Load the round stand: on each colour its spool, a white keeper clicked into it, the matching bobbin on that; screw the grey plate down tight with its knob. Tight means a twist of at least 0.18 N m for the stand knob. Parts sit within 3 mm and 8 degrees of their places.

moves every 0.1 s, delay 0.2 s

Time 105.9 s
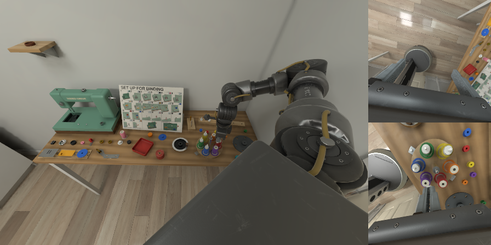C547 R545655359500600501527499596004e598557353 L392568249500600500499500600110e375486188

hold
hold
R500503500e498497502
R500507500
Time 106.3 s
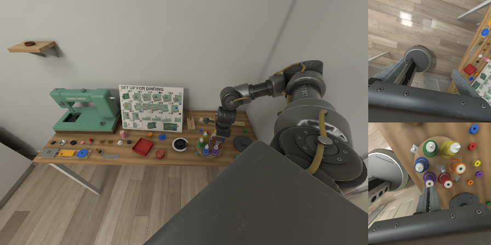C547 R544657356500600500528500596004e597558353 L392568249500600500499500600110e375486188

R499508501
R500508500
R500509500
R500509500
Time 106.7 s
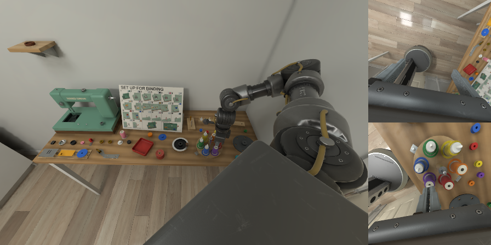C547 R544659356500600500527500596004e596558354 L392568249500600500499500600110e376486188

R500510500
R500510500
R500510500
R500509500
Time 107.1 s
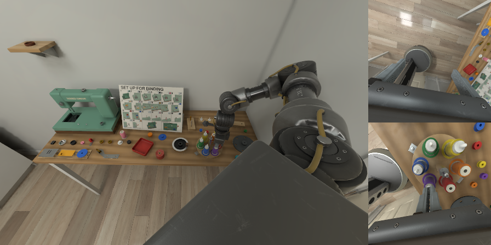C547 R544663356500600500528500596004e595559354 L392568249500600500499500600110e375486188

R500511500
R500513500
hold
R500512500
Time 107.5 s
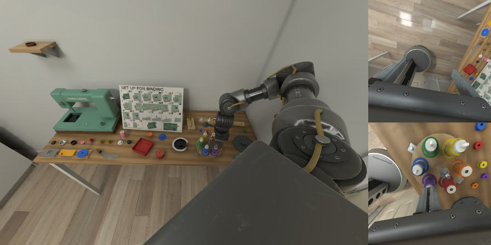C547 R544665358500600501528499596004e594560356 L392568249500600501499499600110e375487190

R500507500
R500502500
R500498500
R500496500
hold
